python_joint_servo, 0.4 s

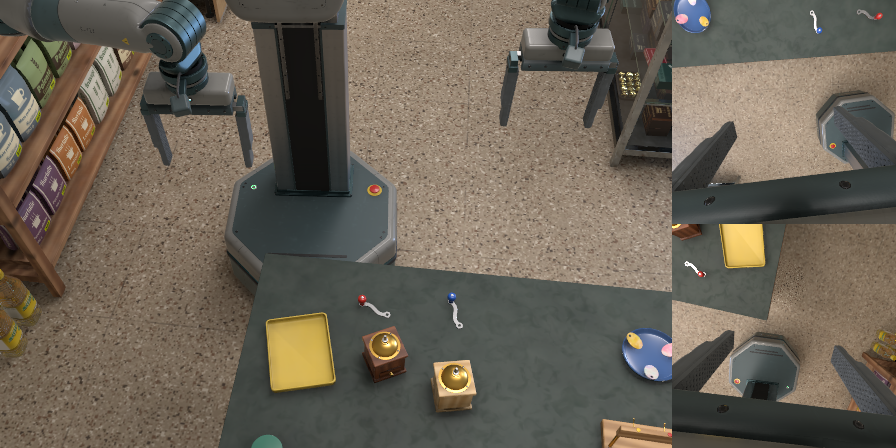R joints 104 22 -87 91 103 -98 70, 614 -68 349, 0 0 -100, 0 -100 0, 128. L joints -22 125 20 100 121 -78 20, 525 498 368, 0 0 -100, 0 -100 0, 128. Torso joints 759. Camera 1393 226 1201, -60 -6 -80, -6 100 -3
right.servo_j([1.821, 0.388, -1.523, 1.590, 1.805, -1.706, 1.224])
right.gripper.move(0.128)
left.servo_j([-0.392, 2.186, 0.343, 1.746, 2.112, -1.369, 0.346])
left.gripper.move(0.128)
torso.move(0.759)

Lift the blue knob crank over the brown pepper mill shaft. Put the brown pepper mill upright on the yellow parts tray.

right.servo_j([1.820, 0.388, -1.524, 1.590, 1.804, -1.705, 1.223])
left.servo_j([-0.396, 2.186, 0.344, 1.745, 2.112, -1.368, 0.346])
torso.move(0.750)
